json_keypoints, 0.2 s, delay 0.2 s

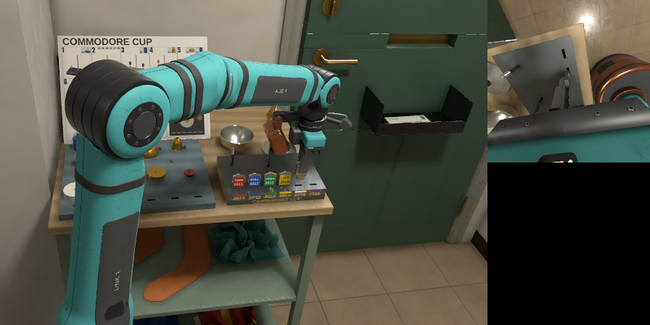R 547 -397 876, 0 0 -100, -97 -25 0, 4. Camera -502 -244 1590, 82 0 -57, 5 -100 8
{"arm": {"points": [546.9, -397.3, 996.0, 558.9, -394.4, 876.1, 535.6, -400.5, 876.0]}}

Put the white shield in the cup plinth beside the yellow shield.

{"arm": {"points": [547.1, -396.9, 990.1, 557.0, -394.1, 870.1, 537.6, -399.1, 870.0]}}
